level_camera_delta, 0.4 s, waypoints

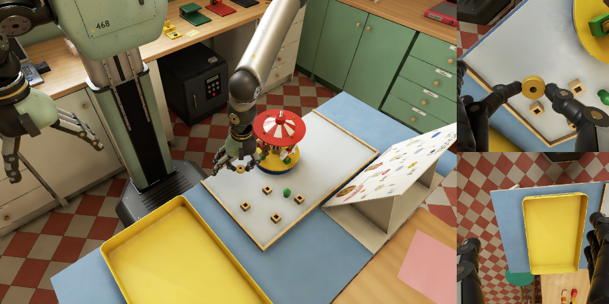R -338 415 354, 0 100 0, 78 0 62, 126, tips 0 -75 145, 23 74 147, 0 74 147, -23 74 147. L 27 719 557, 0 100 0, 100 0 -3, 25, tips 0 23 145, 23 -82 143, 0 -20 147, -23 -82 143. Base. Camera 811, -1 76 65, 100 2 0

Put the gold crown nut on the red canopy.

R500500500500500500500i500500500m500500500r500500500 L515407509500429500485t500494498i500500500m500508498r500500500 B500501500
